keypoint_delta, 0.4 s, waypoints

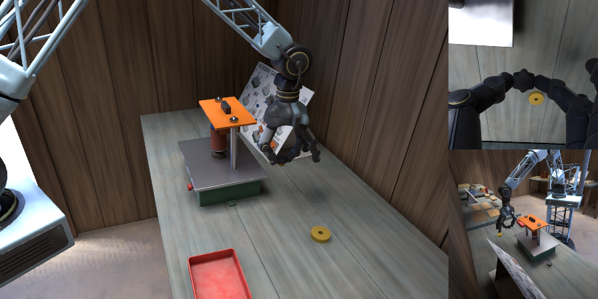R 160 489 771, 0 100 -1, 96 0 30, 26, tips 0 -25 175, 30 94 176, 0 24 177, -30 95 176. Camera 663, 0 52 86, 100 1 0

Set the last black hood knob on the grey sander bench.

R507607495516500505489499496t500516494i500500500m500475490r500500500
